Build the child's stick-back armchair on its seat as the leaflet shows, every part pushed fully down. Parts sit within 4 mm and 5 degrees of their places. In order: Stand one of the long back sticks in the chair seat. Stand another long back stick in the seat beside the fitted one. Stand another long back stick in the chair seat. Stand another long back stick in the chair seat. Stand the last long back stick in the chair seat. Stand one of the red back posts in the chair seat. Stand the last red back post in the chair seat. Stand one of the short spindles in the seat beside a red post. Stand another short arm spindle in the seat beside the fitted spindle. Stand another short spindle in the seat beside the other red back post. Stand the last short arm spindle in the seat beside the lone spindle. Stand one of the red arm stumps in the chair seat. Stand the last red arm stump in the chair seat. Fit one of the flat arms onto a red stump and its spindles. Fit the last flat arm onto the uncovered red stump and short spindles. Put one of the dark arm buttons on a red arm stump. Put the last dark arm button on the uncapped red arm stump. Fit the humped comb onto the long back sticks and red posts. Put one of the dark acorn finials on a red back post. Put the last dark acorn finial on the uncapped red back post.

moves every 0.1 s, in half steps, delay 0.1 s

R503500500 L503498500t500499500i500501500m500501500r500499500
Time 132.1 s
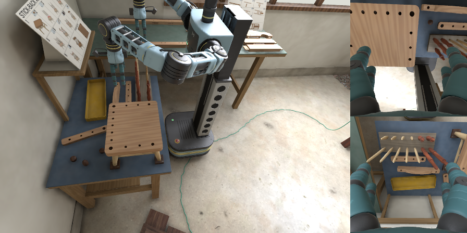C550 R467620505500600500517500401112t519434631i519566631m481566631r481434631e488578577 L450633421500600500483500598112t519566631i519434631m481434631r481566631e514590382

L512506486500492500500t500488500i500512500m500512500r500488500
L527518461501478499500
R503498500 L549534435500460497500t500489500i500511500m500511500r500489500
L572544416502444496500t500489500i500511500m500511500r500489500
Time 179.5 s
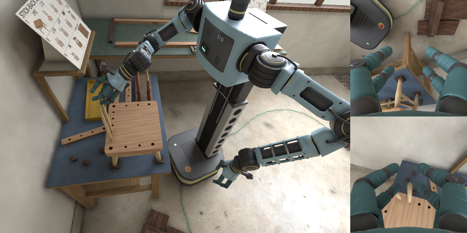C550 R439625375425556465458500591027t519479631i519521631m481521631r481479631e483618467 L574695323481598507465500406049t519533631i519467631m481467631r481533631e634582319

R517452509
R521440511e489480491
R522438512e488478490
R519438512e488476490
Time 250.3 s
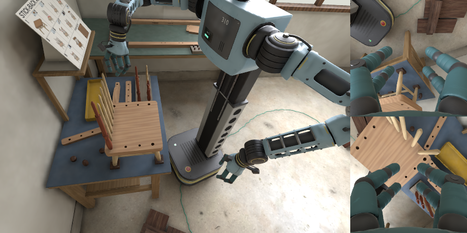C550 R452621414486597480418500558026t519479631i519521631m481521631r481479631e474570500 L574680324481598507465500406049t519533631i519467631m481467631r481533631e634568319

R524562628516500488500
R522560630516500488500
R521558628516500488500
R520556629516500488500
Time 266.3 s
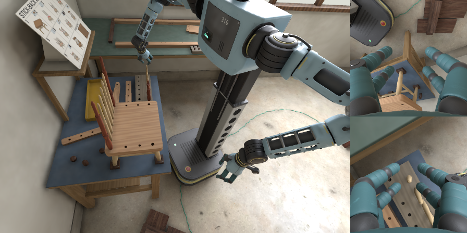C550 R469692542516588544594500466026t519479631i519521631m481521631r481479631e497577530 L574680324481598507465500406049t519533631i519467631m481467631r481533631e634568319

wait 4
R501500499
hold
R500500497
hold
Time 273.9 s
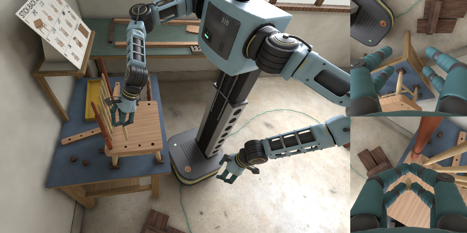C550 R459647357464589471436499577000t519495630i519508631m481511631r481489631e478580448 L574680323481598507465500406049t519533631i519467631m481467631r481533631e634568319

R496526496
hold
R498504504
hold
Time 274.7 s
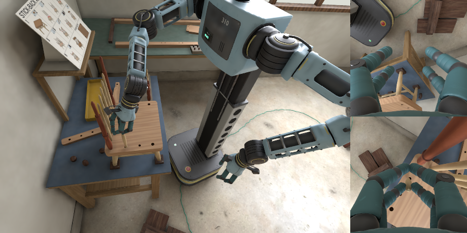C550 R458652353464588470436500577000t519495630i519508631m481511631r481489631e481582444 L574680323481598507465500406049t519533631i519467631m481467631r481533631e634568319

R501498507
hold
hold
hold
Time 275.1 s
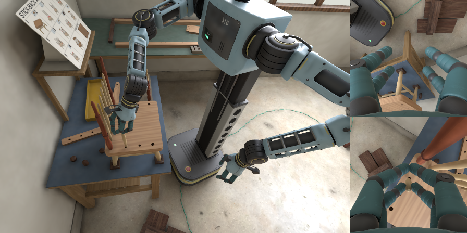C550 R458652354464588470436500577000t519495630i519508631m481511631r481489631e481582444 L574680323481598507465500406049t519533631i519467631m481467631r481533631e634568319

R498500504
hold
R496502504
R496502504
R497504503
R500504503
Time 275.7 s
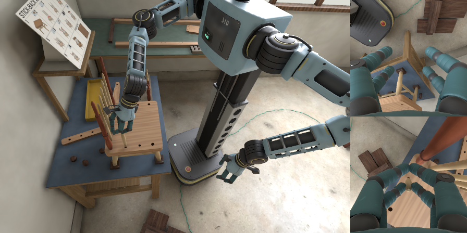C550 R457652354464588470436500577000t519495630i519508631m481511631r481489631e481583444 L574680323481598507465500406049t519533631i519467631m481467631r481533631e634568319

R501504501
R501504504
R501504504
R501504504
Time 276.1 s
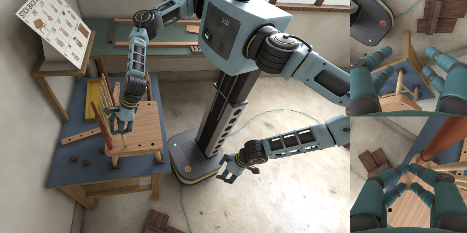C550 R457653354464588470436500577000t519495630i519508631m481511631r481489631e481583444 L574680323481598507465500406049t519533631i519467631m481467631r481533631e634568319

R500504503
R501504501
hold
hold
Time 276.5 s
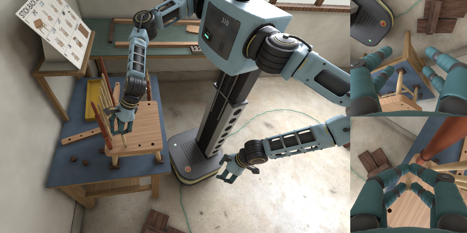C550 R457654354464588470436500577000t519495630i519508631m481511631r481489631e482583444 L574680323481598507465500406049t519533631i519467631m481467631r481533631e634568319

hold
R501508504
R501516504
R503524503
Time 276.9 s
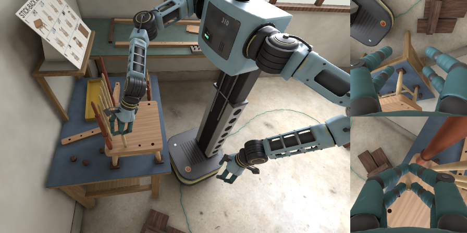C550 R457655354464588470436500577000t519495630i519508631m481511631r481489631e482584444 L574680323481598507465500406049t519533631i519467631m481467631r481533631e634568319

R501524501
R501518501
hold
hold
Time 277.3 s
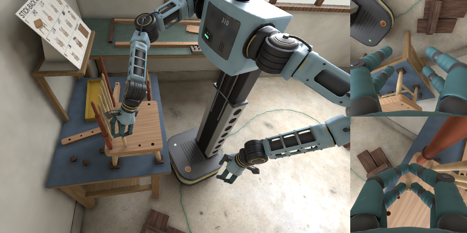C550 R457659354464588470436500577000t519495630i519508631m481511631r481489631e483586443 L574680323481598507465500406049t519533631i519467631m481467631r481533631e634568319

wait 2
Rt500500499i500498499m500495498r500504498
Rt500493500i500504500m500501499r500499499
Rt500487501i500511501m500508500r500493500
Rt500486501i500513501m500510500r500491500
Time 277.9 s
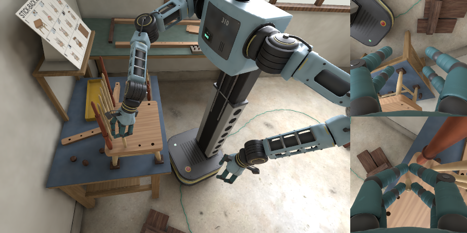C550 R457659354464588470436500577002t519491630i519509630m481512631r481487631e483586443 L574680323481598507465500406049t519533631i519467631m481467631r481533631e634568319

Rm500509500
Rm500505500
hold
hold
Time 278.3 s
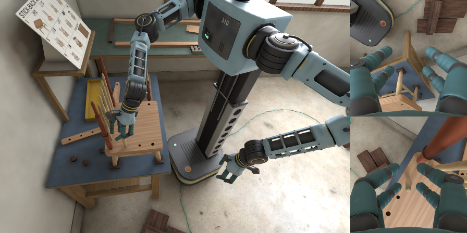C550 R457659354464588470436500577026t519479631i519521631m481521631r481479631e483586443 L574680323481598507465500406049t519533631i519467631m481467631r481533631e634568319

R504486504
R507460507
R511442520501504499500
R516438540503510497500
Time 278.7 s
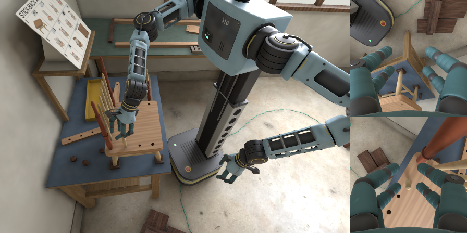C550 R458656354463588470436500577026t519479631i519521631m481521631r481479631e482585444 L574680323481598507465500406049t519533631i519467631m481467631r481533631e634568319

R518452563503518494500
R518474587504524493500e468480560
R519496608506528492500e469488570
R517512627506534492500e472494581
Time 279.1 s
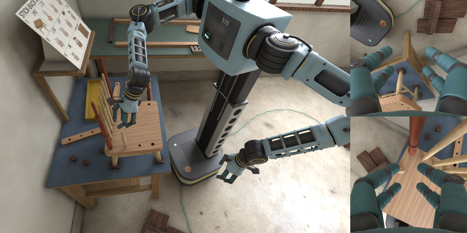C550 R461649364463589474443500582026t519479631i519521631m481521631r481479631e477580451 L574680323481598507465500406049t519533631i519467631m481467631r481533631e634568319

R515520636506536489500
R515526642506538489500
R513528643508540488500
R512530645508540488500
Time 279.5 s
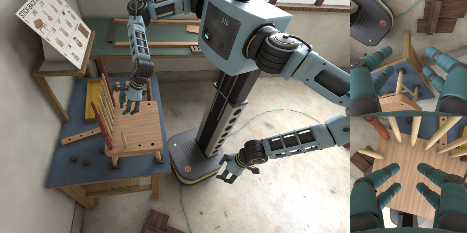C550 R463652386464592484460501592026t519479631i519521631m481521631r481479631e473580466 L574680324481598507465500406049t519533631i519467631m481467631r481533631e634568319

R511530643505540487500
R511532643505540487500
R509534645505540487500
R509534645503540486500
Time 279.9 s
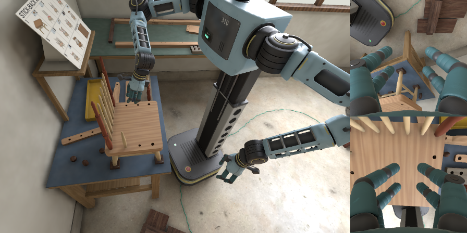C550 R464657409468594493482501598026t519479631i519521631m481521631r481479631e472581483 L574680324481598507465500406049t519533631i519467631m481467631r481533631e634568319

R506534645502540487500
R506534645502540487500
R505536643502538487500
R505536643499538487500e547482601
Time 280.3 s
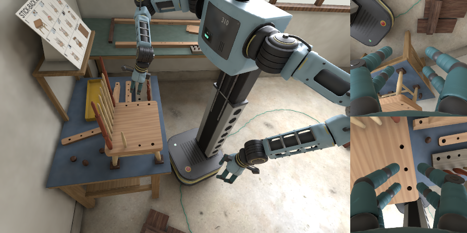C550 R465662432474596500504501600026t519479631i519521631m481521631r481479631e476581501 L574680324481598507465500406049t519533631i519467631m481467631r481533631e634568319

R504536642499538487500e550476595
R504536642499540487500
R504534642499540487500
R504534642498538489500
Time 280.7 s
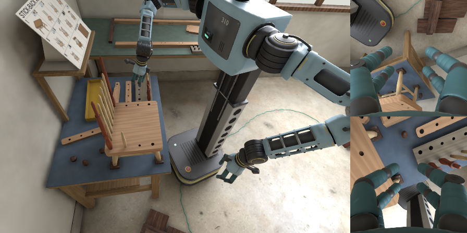C550 R466669455481598504525500597026t519479631i519521631m481521631r481479631e485578517 L574680324481598507465500406049t519533631i519467631m481467631r481533631e634568319

R502534640496538490500
R502536640496538490500
R502538640496538490500
R502538640496538490500
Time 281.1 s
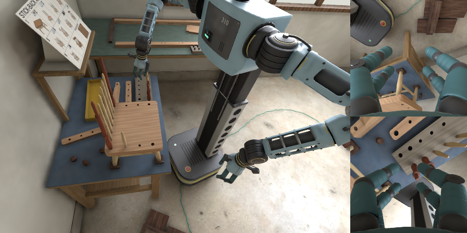C550 R466675478489599505546500589026t519479631i519521631m481521631r481479631e495574529 L574680324481598507465500406049t519533631i519467631m481467631r481533631e634568319

R504538642493538490500
R502538640493538490500
R504538642492538491500
R505538640493540493500
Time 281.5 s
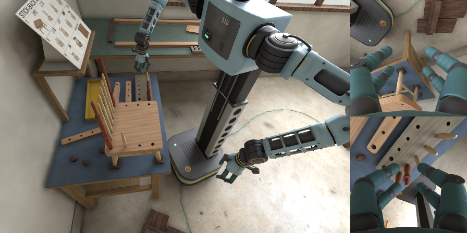C550 R466681501496600503564500577026t519479631i519521631m481521631r481479631e503570536 L574680324481598507465500406049t519533631i519467631m481467631r481533631e634568319

R505538637495534494500
R507540636496524496500
R507542616499512499500
R504542584
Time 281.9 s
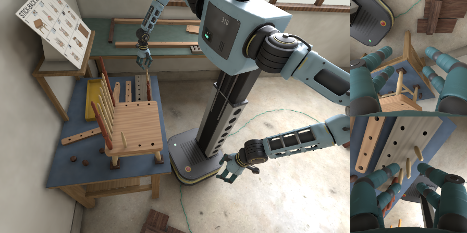C550 R467688523500600500576500565026t519479631i519521631m481521631r481479631e506569538 L574680324481598507465500406049t519533631i519467631m481467631r481533631e634568319

R503536547
R502522523
hold
hold
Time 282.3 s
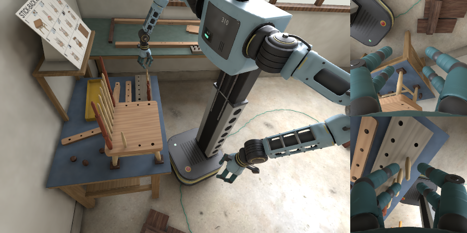C550 R468693531500600500577500564026t519479631i519521631m481521631r481479631e505571536 L574680324481598507465500406049t519533631i519467631m481467631r481533631e634568319

hold
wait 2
R502500496
hold
R503500494
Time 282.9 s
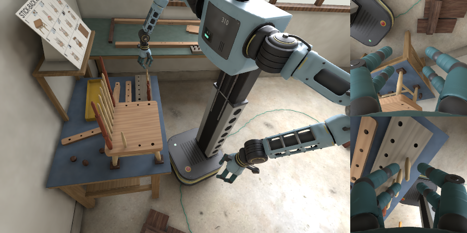C550 R468694531500600500577500564026t519479631i519521631m481521631r481479631e505572536 L574680324481598507465500406049t519533631i519467631m481467631r481533631e634568319

hold
R501500499
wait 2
R499520501
R496538501
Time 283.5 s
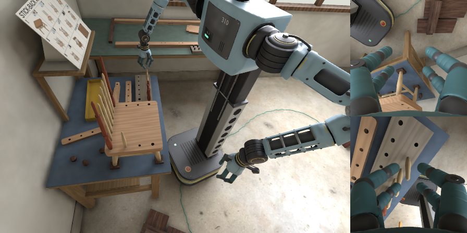C550 R468694531500600500577500564026t519479631i519521631m481521631r481479631e504572536 L574680324481598507465500406049t519533631i519467631m481467631r481533631e634568319

R496552501
R499550501e467536471
R501536501e477526478
R500518500
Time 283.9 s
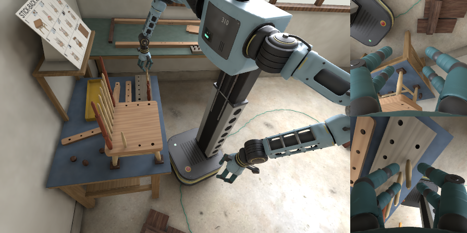C550 R467701531500600500577500564026t519479631i519521631m481521631r481479631e501577533 L574680324481598507465500406049t519533631i519467631m481467631r481533631e634568319

hold
Rt500505500i500494500m500495500r500505500
hold
Rt500505500i500494500m500495500
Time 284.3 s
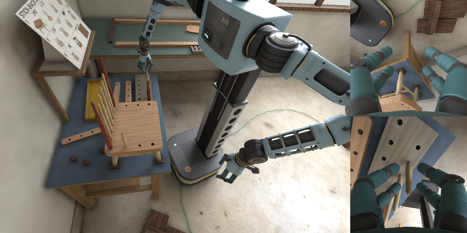C550 R467703531500600500577500564024t519480631i519520631m481520631r481480631e499579531 L574680324481598507465500406049t519533631i519467631m481467631r481533631e634568319

Rt500505500i500494500m500495500r500505500
Rt500505500i500494500m500495500r500505500
Rt500505500i500494500m500495500r500505500
Rt500505500i500494500m500495500r500505500
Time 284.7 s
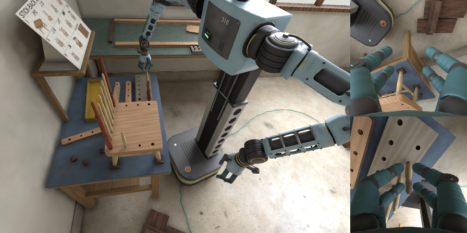C550 R467703531500600500577500564010t519487631i519513631m481514631r481486631e499578531 L574680324481598507465500406049t519533631i519467631m481467631r481533631e634568319

Rt500505500i500494500m500495500r500505500
Rt500505500i500495500m500499500r500499500
Rt500501500i500498499m500497499r500502499
Rt500505497i500490495m500489495r500511495
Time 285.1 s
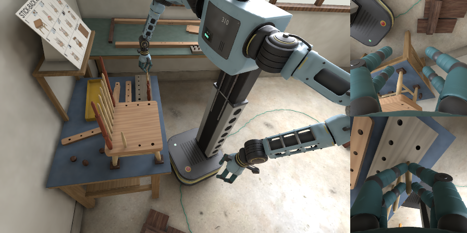C550 R467703531500600500577500564000t519492631i519507632m481512632r481488632e499578531 L574680324481598507465500406049t519533631i519467631m481467631r481533631e634568319

Rt500513492i500479487m500478488r500523488
Rt500515492i500477486m500475486r500525487
Rt500507496i500487493m500485493r500515493
Rt500499500i500498499m500495499r500505499
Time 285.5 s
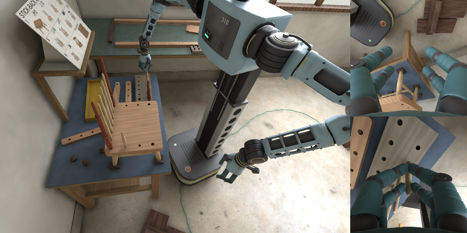C550 R467703531500600500577500564000t519494630i519504630m481510631r481490631e499578531 L574680324481598507465500406049t519533631i519467631m481467631r481533631e634568319

Ri500499499
Rm500495498r500505498
hold
R500486500
R501460501
R496432496499504501500i500497499
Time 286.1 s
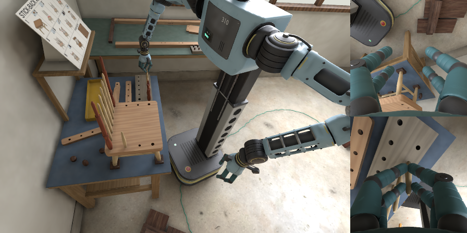C550 R467703531500600500577500564000t519492630i519506630m481511631r481489631e499578531 L574680324481598507465500406049t519533631i519467631m481467631r481533631e634568319

R488412490499508501500
R474400472500514500500
R461396449499520499500
R453396423499526499500
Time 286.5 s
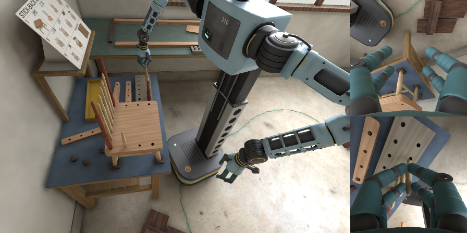C550 R465690530499600500579501561000t519492630i519505630m481511631r481489631e505570537 L574680324481598507465500406049t519533631i519467631m481467631r481533631e634568319

R454400404499530499500
R461408391500530500500t500502500
R472414382500530500500
R483424373500530500500t500503499i500496499
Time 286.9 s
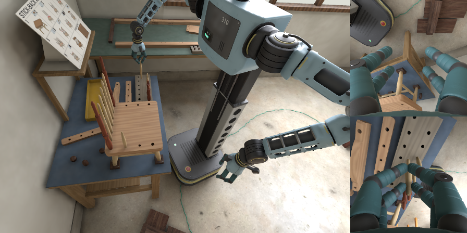C550 R458674516500600500588501548000t519492630i519505630m481511631r481489631e509566539 L574680324481598507465500406049t519533631i519467631m481467631r481533631e634568319

R492430368499530499500
R499438364499530499500t500502499
R505442361499530499500i500496498
R511448359499530499500
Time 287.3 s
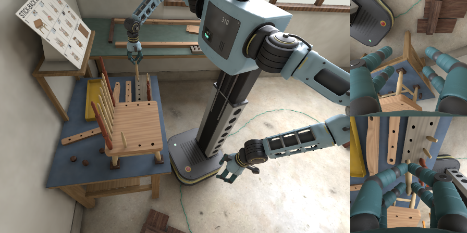C550 R456662495499600500594501533000t519492630i519505631m481511631r481489631e505566537 L574680324481598507465500406049t519533631i519467631m481467631r481533631e634568319

R515454358500530500500
R519460356500530500500e431518447
R522464356500530500500i500497498e427518437
R525468359499530499500e426514429
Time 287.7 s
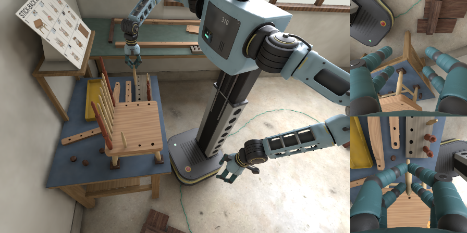C550 R458654472499600500599501516000t519492630i519505631m481511631r481489631e496569531 L574680324481598507465500406049t519533631i519467631m481467631r481533631e634568319

R528472359499528499500
R529474358499530499500
R531476357499530501500i500497499
R533480357499530501500
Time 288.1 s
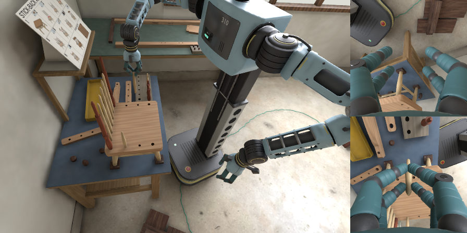C550 R462650449500600500600500499000t519492630i519506630m481511631r481489631e484572518 L574680324481598507466500406049t519533631i519467631m481467631r481533631e634568319

R533484357499530501500
R533488357499530499500i500496499
R533490357499530499500
R533492357497530500500e475514365
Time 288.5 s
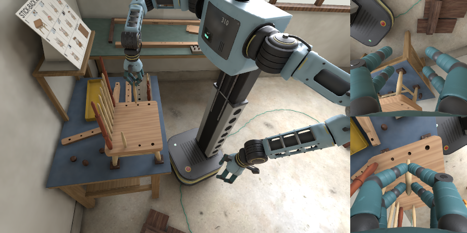C550 R467647425500600501598501482000t519492630i519506631m481511631r481489631e475576499 L574680324481598507465500406049t519533631i519467631m481467631r481533631e634568319

R535496358499528501500
R533498357499528501500
R533500357499530501500
R532502358497530500500
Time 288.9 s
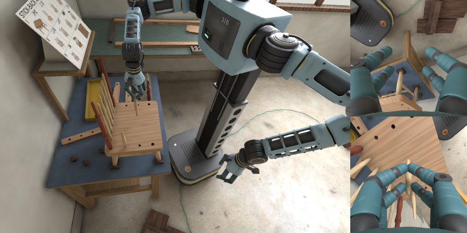C550 R472646401500600501594500466000t519492630i519505631m481511631r481489631e472579476 L574680324481598507465500406049t519533631i519467631m481467631r481533631e634568319

R531506357496530501500
R526510361496528501500
R522512365497528503500
R517520392497522503500
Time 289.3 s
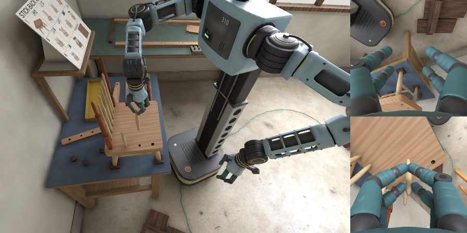C550 R477647377501600501587500451000t519492630i519505631m481511631r481489631e477581453 L574680323481598507465500406049t519533631i519467631m481467631r481533631e634568319

R509534431497516503500i500497498
R504536469
R499526493
R497512503
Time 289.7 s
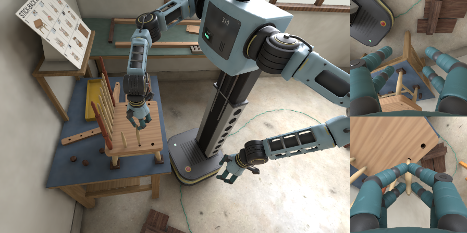C550 R480652362500600501581500442000t519492630i519506630m481511631r481489631e486583438 L574680323481598507465500406049t519533631i519467631m481467631r481533631e634568319

hold
Ri500496499
hold
hold
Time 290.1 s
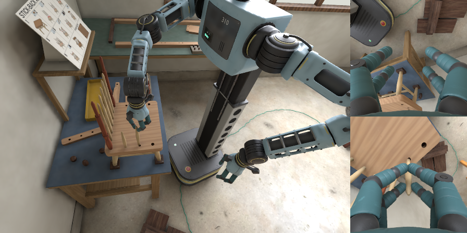C550 R479653362500600500581500442000t519492630i519506630m481511631r481489631e486584438 L574680324481598507465500406049t519533631i519467631m481467631r481533631e634568319

hold
R500498506
R501498507
Ri500497498
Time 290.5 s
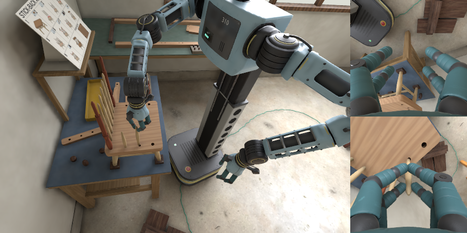C550 R479653362500600500581500442000t519492630i519505631m481511631r481489631e486584438 L574680323481598507465500406049t519533631i519467631m481467631r481533631e634568319

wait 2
R501500501
R504504502
R506506500
R506506500
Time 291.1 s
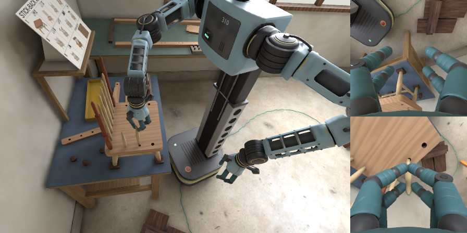C550 R479654363500600500581500442000t519492630i519506630m481511631r481489631e486584438 L574680323481598507465500406049t519533631i519467631m481467631r481533631e634568319

R504506502i500496499
hold
R503504503
R501504501
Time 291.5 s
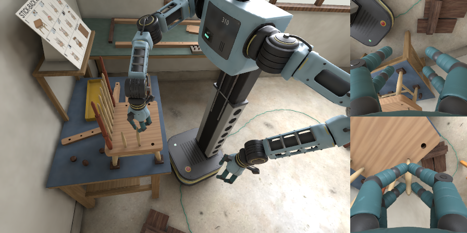C550 R480655362500600500581500442000t519492630i519506631m481511631r481489631e486584438 L574680323481598507465500406049t519533631i519467631m481467631r481533631e634568319

R500504503
R500504503i500497498
R501504504
R501504504
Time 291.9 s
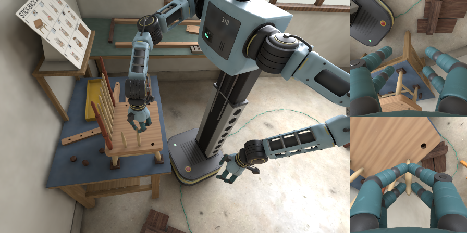C550 R480656362500600500581500442000t519492630i519505631m481511631r481489631e487585437 L574680323481598507465500406049t519533631i519467631m481467631r481533631e634568319

hold
hold
hold
R501508501i500496499
